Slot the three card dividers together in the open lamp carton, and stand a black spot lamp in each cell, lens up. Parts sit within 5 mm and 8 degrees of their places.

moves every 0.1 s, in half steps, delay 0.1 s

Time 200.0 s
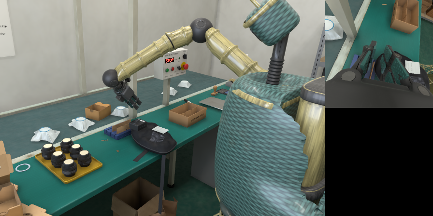C522 R465637589544574551577499436022e544538582

R422534455
R442550466
R465552482
R487542494
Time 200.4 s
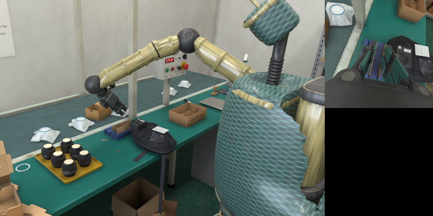C522 R447646578544574551576499435022e528552570

R499522499
R501506501
hold
hold
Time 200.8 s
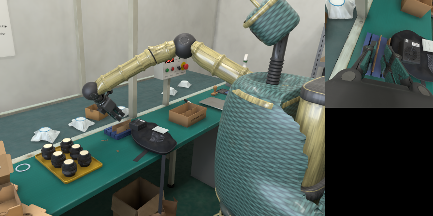C522 R447650578544574552576500435022e527554570

R500514500
R501528499
R503534500
R501534501
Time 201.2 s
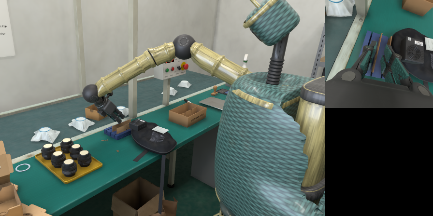C522 R447654578544574551576500435022e526555571

R500530500
R500524500
hold
R501504499
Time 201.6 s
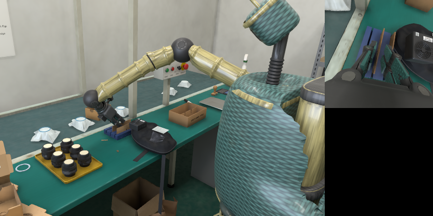C522 R447660578544574552576500435022e525559571

R500500497500500500478
hold
hold
hold
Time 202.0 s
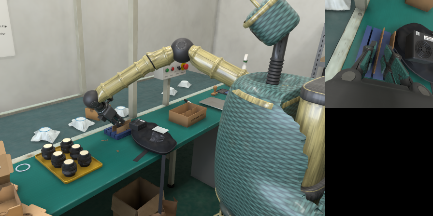C522 R447660578544574552576500435022e525559571

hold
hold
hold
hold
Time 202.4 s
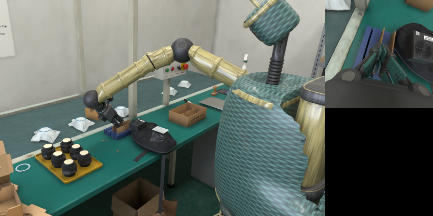C522 R447660578544574552576500435002e525559571

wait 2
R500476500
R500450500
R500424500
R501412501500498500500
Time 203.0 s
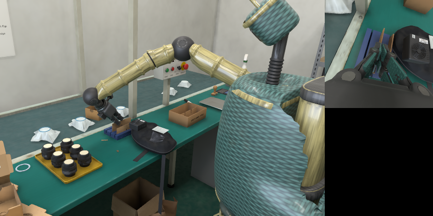C522 R447653578544574552576500435004e527553570

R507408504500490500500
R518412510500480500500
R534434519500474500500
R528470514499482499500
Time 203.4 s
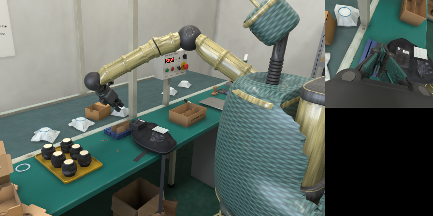C522 R448635579539574555581500442000e533543571

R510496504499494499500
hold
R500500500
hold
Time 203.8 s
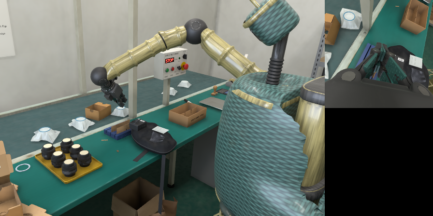C522 R452632581535574558586500449000e538537573

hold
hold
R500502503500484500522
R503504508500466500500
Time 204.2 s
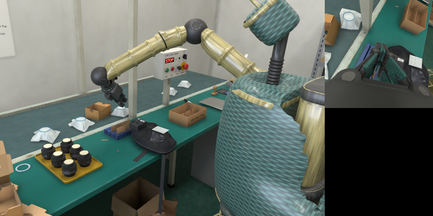C522 R452632581535574558586500449000e538537573

R505506512500448500500
R504508514500436500500
R502510513500430500500
R502510513499428501500
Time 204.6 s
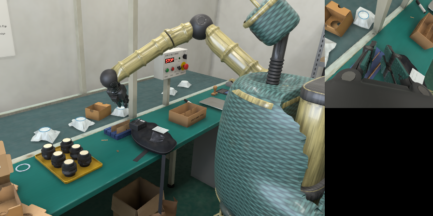C522 R453633584508574567599499489022e549530580

R502512513499428501500
R503512511499428501500
R503514508499426501500
R502514507499426501500
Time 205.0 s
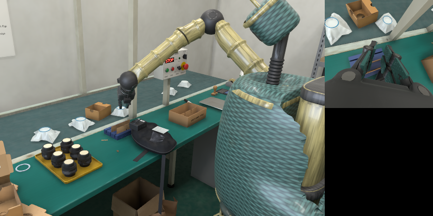C522 R453636586476574563593499537022e560527588

R502516507500428500500
R502516507500428500500
R500516506499428501500
R502516504497426500500
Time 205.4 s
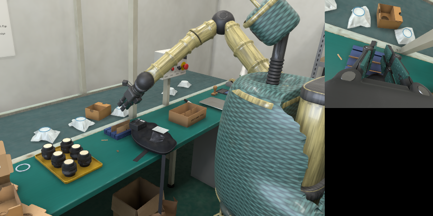C522 R453639587446574541560499580022e576529603

R502516504497428500500
R501514501499432501500e528484501
R500510500499448501500e501464474
R499504501500468500500e488462465
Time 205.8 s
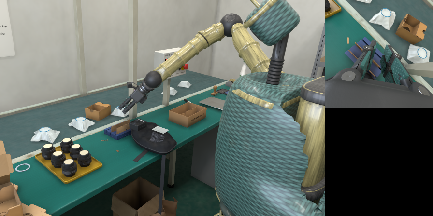C522 R454643587433574507510499600022e587530609

R500504503499480499500e486470468
R499504501500482500500
R496502499500482503500
R500506500500480500500
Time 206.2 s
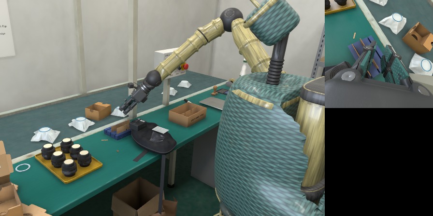C522 R454644588433574494490500600022e585525604

R503508505499480499500e553602591
R504506504499478499500e545600575
R500506494500470500500
R500510497500462500500
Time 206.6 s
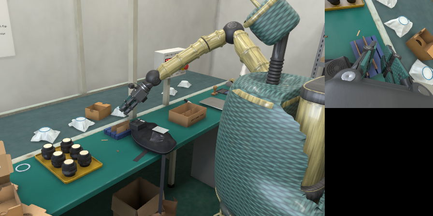C522 R454645587436574481472500596022e597552626

R503514505499460501500
R501514501499456501500
R501514496499446501500
R501514496499448501500
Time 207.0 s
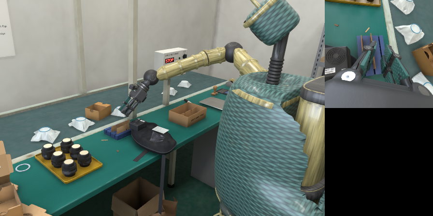C522 R454647587445574462443500582022e600580635

R503512500499460501500
R500506497500476500500
hold
R499500499500498500500
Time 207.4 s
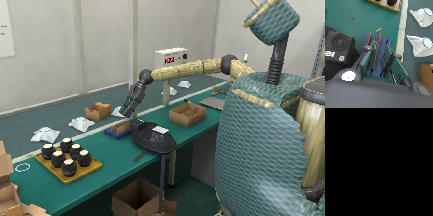C522 R454649587456574448424500565022e598589636

Re499492499
hold
hold
R495514493
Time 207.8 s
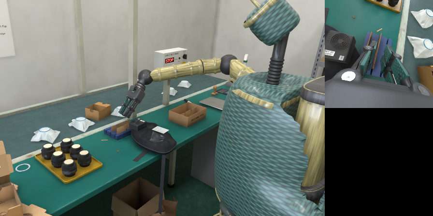C522 R454649587456574448424500564022e597588636

R492528488
R492534490
R496532496
R500530497
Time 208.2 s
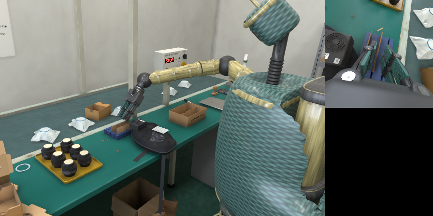C522 R453654586457574448424500564022e595591636

R501526499
R500514500
hold
hold
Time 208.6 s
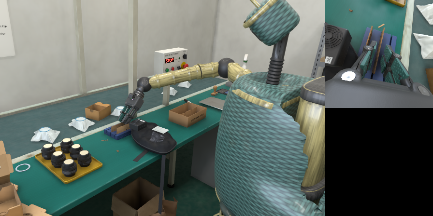C522 R453659585456574448424500565022e595593636

R501500499500498500478
hold
hold
hold
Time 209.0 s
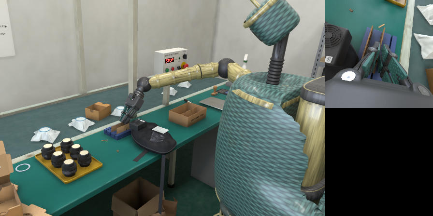C522 R453659585457574448423500564002e595594636

hold
hold
R499476499
R499450499
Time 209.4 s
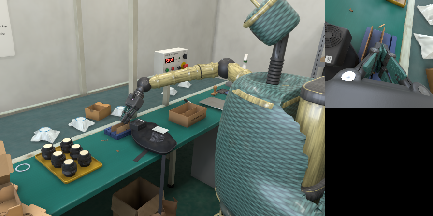C522 R453659585457574448423500564002e595594636

R500424500
R500410500500502500500
R507408504500512500500
R519414509500524500500
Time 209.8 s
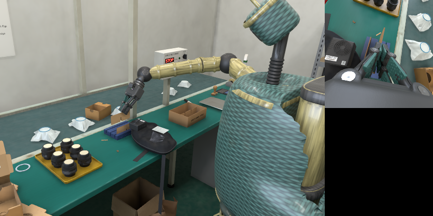C522 R454640586455574450426500567002e598583635

R538436518500530500500
R554460527500534500500e578430500
R571480537500536500500
R583490542500536500500
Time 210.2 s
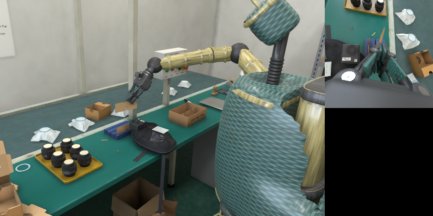C522 R465630592443574463446500584002e615568636

R590496543500536500500
R593500546500536497500
R593500546500536497500
R592500545500536497500
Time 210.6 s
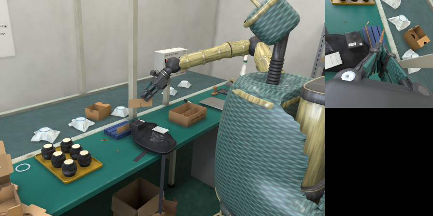C522 R483630601436573478468500595002e633560634

R592498545501536499500
R592500547501536499500
R592502547500536497500
R595504547500536497500
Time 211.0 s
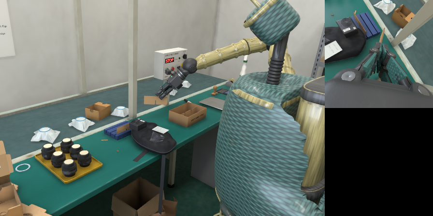C522 R503629611432573496494501600002e654551629

R593506546503536497500
R590512546503538497500
R587518546500538497500
R590522546500538497500
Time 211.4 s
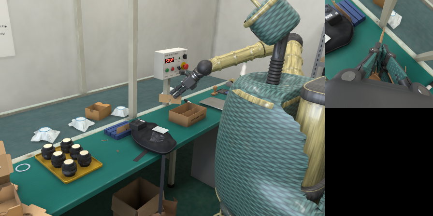C522 R526632623434573517526501597002e679556623

R590526546501536499500
R589532545501536499500
R584534544500536497500
R579532541501534496500
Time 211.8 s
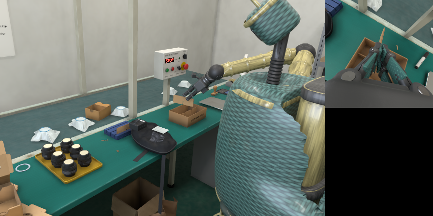C522 R543638632440573532548501588002e693566620

R560524532501526496500
R538514521501518499500
R518508510
hold
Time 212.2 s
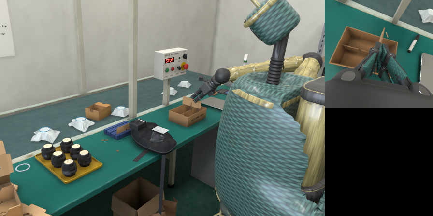C522 R555642638446573541562501579002e704576617

hold
R500500500
hold
R499502501
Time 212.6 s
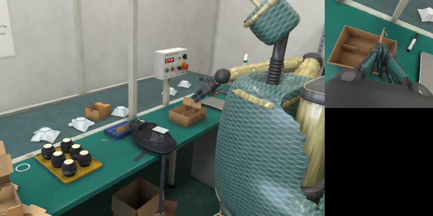C522 R555642638447574542562500578002e704577617

R496508504501500499500
R497524503
R500540500
R500546500
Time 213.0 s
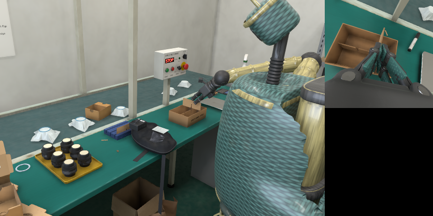C522 R555646639447574542562500578002e703577617

R500546500
R499540499
R500534497
R501532499
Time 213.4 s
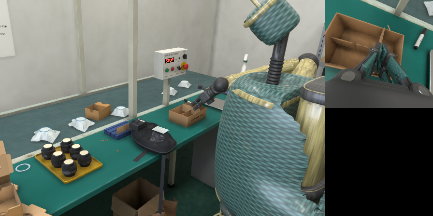C522 R555656639447574542562500578002e701578619

R500526500
R499516499
hold
hold
